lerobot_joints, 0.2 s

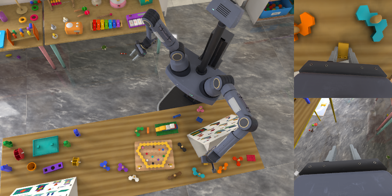R joints 52 21 -41 137 111 57 14, 216 -504 945, 66 -30 -68, -42 -91 0, 42. L joints 49 61 26 79 121 -46 49, 480 439 774, 0 -1 -100, 67 -74 0, 31. Torso joints 587. Base. Camera 1012 249 2579, -33 -24 -91, -64 77 2
{"right_j1.pos": 52.4, "right_j2.pos": 21.3, "right_j3.pos": -40.7, "right_j4.pos": 137.2, "right_j5.pos": 110.6, "right_j6.pos": 56.7, "right_j7.pos": 13.8, "right_grip.pos": 39, "left_j1.pos": 48.7, "left_j2.pos": 61.2, "left_j3.pos": 26.1, "left_j4.pos": 78.9, "left_j5.pos": 121.1, "left_j6.pos": -46.1, "left_j7.pos": 48.7, "left_grip.pos": 28, "t1.pos": 586.8, "forward.pos": 0.0, "left.pos": 0.0, "turn_left.pos": 0.0}

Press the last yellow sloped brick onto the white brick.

{"right_j1.pos": 52.4, "right_j2.pos": 21.3, "right_j3.pos": -40.7, "right_j4.pos": 137.2, "right_j5.pos": 110.6, "right_j6.pos": 56.7, "right_j7.pos": 13.8, "right_grip.pos": 39, "left_j1.pos": 48.7, "left_j2.pos": 61.2, "left_j3.pos": 26.1, "left_j4.pos": 78.8, "left_j5.pos": 121.1, "left_j6.pos": -46.3, "left_j7.pos": 48.6, "left_grip.pos": 0, "t1.pos": 586.8, "forward.pos": -0.1, "left.pos": 0.2, "turn_left.pos": 0.0}
